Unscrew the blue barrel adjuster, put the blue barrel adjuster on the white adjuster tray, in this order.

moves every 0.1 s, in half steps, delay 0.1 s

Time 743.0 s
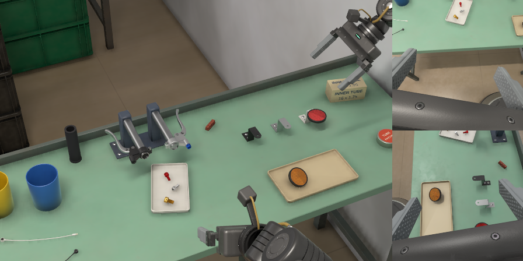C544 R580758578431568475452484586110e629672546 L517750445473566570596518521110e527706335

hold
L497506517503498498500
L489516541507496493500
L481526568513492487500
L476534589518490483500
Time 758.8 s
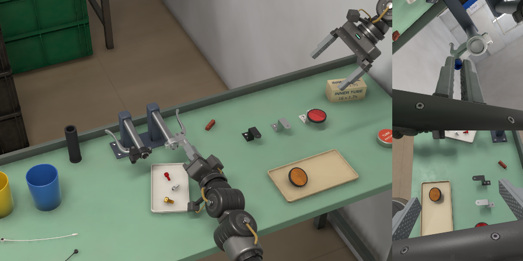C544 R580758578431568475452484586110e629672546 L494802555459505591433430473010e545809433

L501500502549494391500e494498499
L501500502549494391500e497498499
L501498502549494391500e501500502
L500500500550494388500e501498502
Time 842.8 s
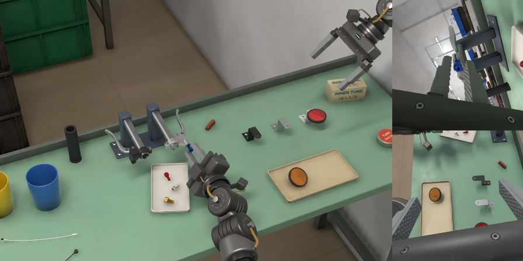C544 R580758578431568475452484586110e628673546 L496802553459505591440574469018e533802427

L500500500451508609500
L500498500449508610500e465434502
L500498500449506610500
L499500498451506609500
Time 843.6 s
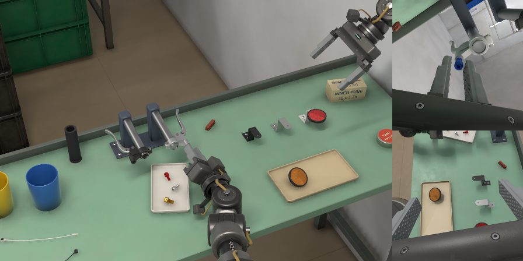C544 R580758578431568475452484586110e628672546 L496802553459505591438425477018e522777430

L500498500451506609500e502466513
L500500500451506609500e501492504
L500502500451506609500e501504497
L499500498450506612500e500498500
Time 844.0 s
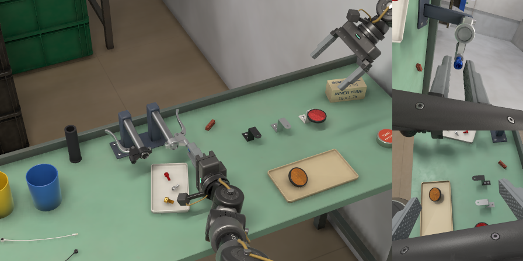C544 R580758578431568475452484586110e628673546 L495802553459505591517402513018e522770432

L502498499450506612500e501494504
L502500499450506612500e501498497
L500500500451506609500e501502497
L500500500451506609500e500504500
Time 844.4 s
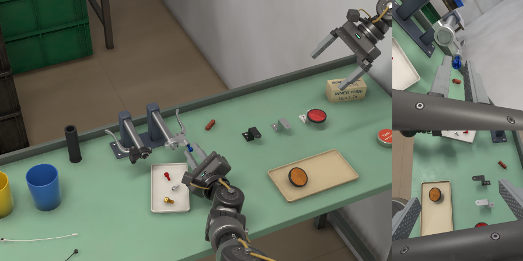C544 R581758578431568475452484586110e628672546 L496802553459505591573441536018e522769433

L500498500449506610500e500498500
L500500500450506612500e501498502
L500500500450506612500e502498499
L500500500450506612500e501504497
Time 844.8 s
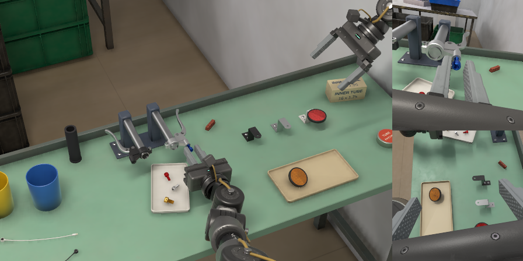C544 R580758578431568475452484586110e628672546 L495802553459505591590520539018e522769433

L500498500454506602500e499504496
L499500498469504568500
L501500497486502529500
L502500499
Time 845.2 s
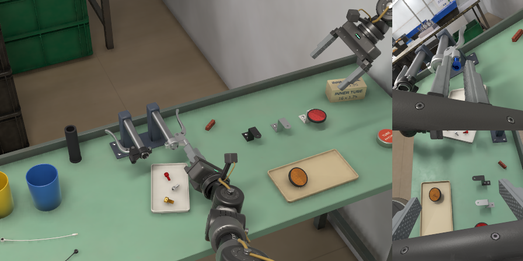C544 R580758578431568475452484586110e628672546 L495802553459505591562574524018e522769433

L500500500500500500481
hold
hold
L503502501
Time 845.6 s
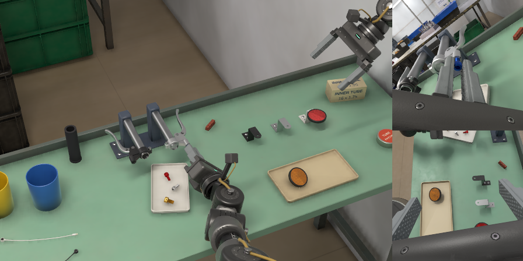C544 R580758578431568475452484586110e628672546 L495802553459505591562575524011e522769433

hold
hold
L503502501519500458500
L503502501537496416500
L503502501549496391500
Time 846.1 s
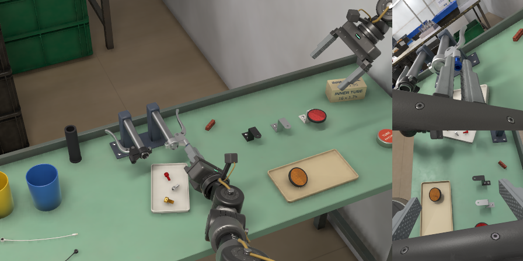C544 R580758578431568475452484586110e628672546 L495802553459505591568569527010e522771432

L503502501550494388500
L503502501551494387500
L503502501550494388500
L503502501550494388500
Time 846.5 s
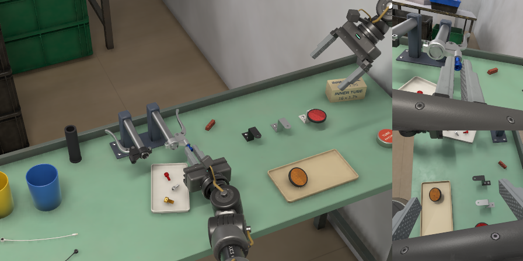C544 R580758578431568475452484586110e628672546 L495802553459505591591494541010e524784428

L503502501550494388500
L503502501550494388500
L504502502551494387500
L504502502550494386500
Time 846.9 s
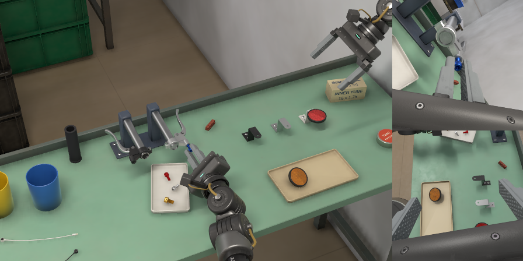C544 R580758578431568475452484586110e628672546 L495802553459505591556422529010e529797426

L504500502550494388500
L504500502550494388500
L504500502550494388500
L504500502549494387500
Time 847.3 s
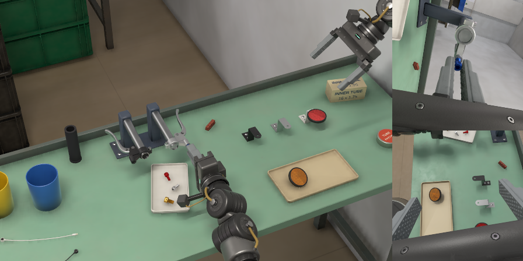C544 R580758578431568475452484586110e628672546 L495802553459504591484401497010e538807428

L504500502549494387500e533518516
L504500502551494387500e512506507
L504500502551496387500e503502501
L503500501551496387500e500500500
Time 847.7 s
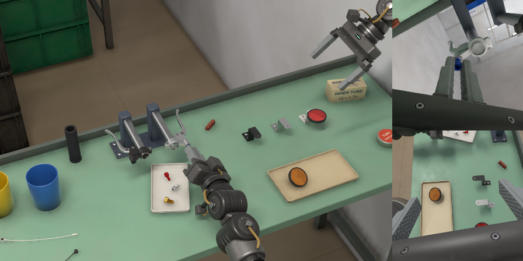C544 R580758578431568475452484586110e628673546 L495802553458505591423446467010e545811431

L503500501550496388500e497498499
L503500501550494388500e500498500
L503500501550494388500e501500502
L501500502550494388500e500500500
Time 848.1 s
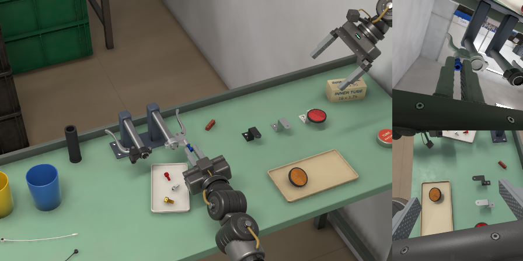C544 R580758578431568475452484586110e628672546 L495802553459505591413526459010e546811431

L501500502551494390500e497498499
L501500502550494388500e501500502
L501500502550494388500e501500502
L501500502550494388500e500500500
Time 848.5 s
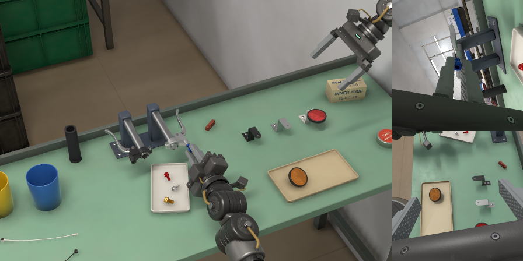C544 R580758578431568475452484586110e628673546 L495802553459505591469593481010e546812431

L501500502548494392500e497498499
L503502498536496417500e502502499
L505502497523496445500e503506498
L505502497511498473500
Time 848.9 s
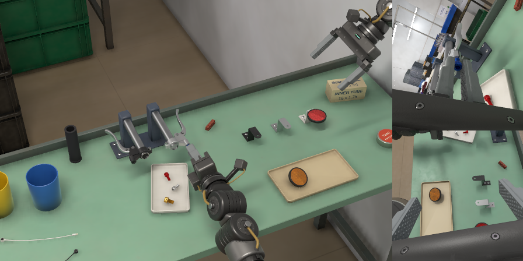C544 R580758578431568475452484586110e628673546 L495802553459505591529595508010e546812431

hold
hold
hold
L503502498492502513510
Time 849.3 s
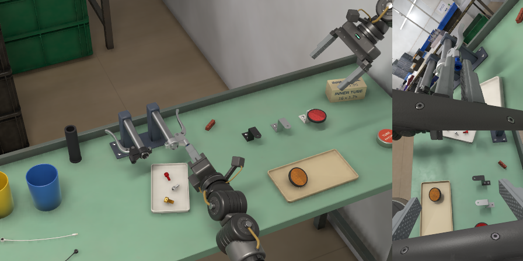C544 R580758578431568475452484586110e628673546 L495802553459504591540591514010e546812431

L503502501484502533508
L503500501469504565500
L502498499457506593500
L500500500450506607500e442456479
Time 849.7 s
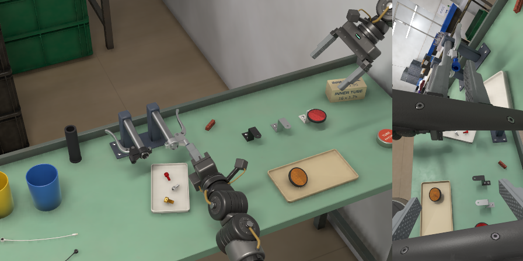C544 R581758578431568475452484586110e628673546 L496802553459505591519598504018e543811430

L500502500449506610500
L497500499449506610500
L499500498449506610500
L500498500449508610500e458442495
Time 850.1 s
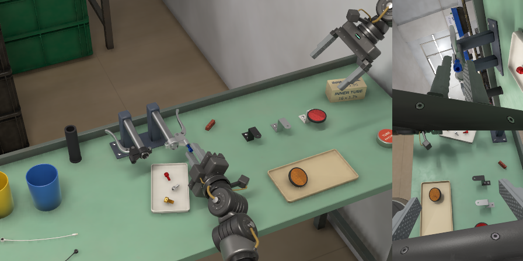C544 R580758578431568475452484586110e628673546 L496802553459505591448580472018e533802427

L500500500449508610500
L500500500451506609500e467434505
L500500500451506609500
L499498498451506609500
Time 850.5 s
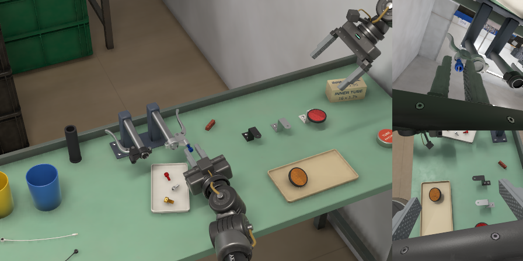C544 R580758578431568475452484586110e628673546 L496802553459505591409510459018e525790427

L499500498451506609500e486432515
L500500500449506610500
L500500500449506610500
L500500500449506610500
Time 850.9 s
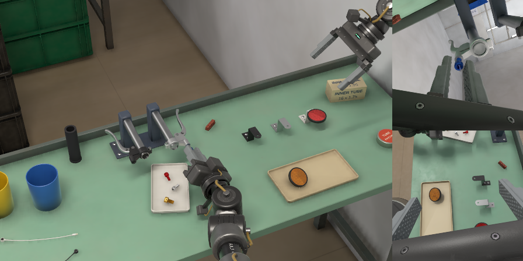C544 R580758578431568475452484586110e628672546 L495802553459505591431433473018e522777429

L500500500451506609500e502466513
L500498500451506609500e501490504
L500500500451506609500e500504500
L500498500451506609500e500504500
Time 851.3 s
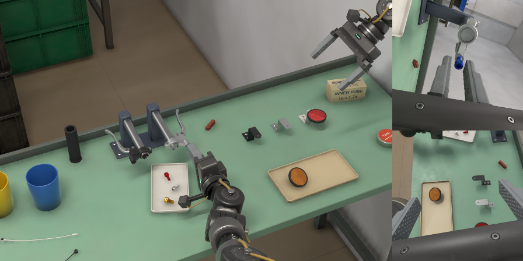C544 R581758578431568474452484586110e628673546 L496802553459505591498400505018e522769432

L502500499451506609500e500502500
L502500499449506610500e499498498
L499500498450506612500e500498500
L499500498450506612500e500502500
